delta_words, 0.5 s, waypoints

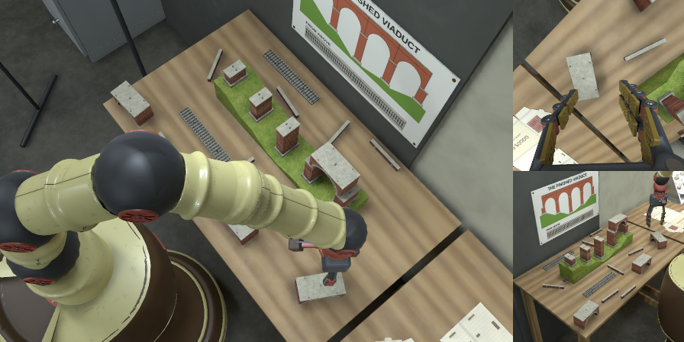R 132 1136 237, 0 100 1, -1 -1 100, 71. Base. Camera 1298, -2 93 38, 100 3 0

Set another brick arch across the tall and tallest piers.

R left 5 down 60 near 37 tipnear 1 ccw 8 B500500500
